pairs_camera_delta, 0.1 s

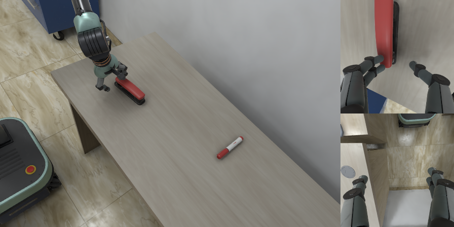R -601 354 358, -17 55 81, 75 -46 47, 126, tips 0 -75 146, 12 74 147, -12 74 147. L -212 -119 903, 3 36 93, -66 71 -25, 54, tips 0 35 145, 12 -37 146, -12 -34 146. Camera 1504, 17 -55 -81

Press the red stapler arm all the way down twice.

R: position x=+0 y=+1 z=+0 | L: position x=-2 y=+6 z=+8 rotation rx=-0.2 ry=-0.2 rz=+0.3 grip=-1 thumb thumb_x=+0 thumb_y=+0 thumb_z=+0 index index_x=+0 index_y=+2 index_z=+1 middle middle_x=+0 middle_y=+0 middle_z=+0
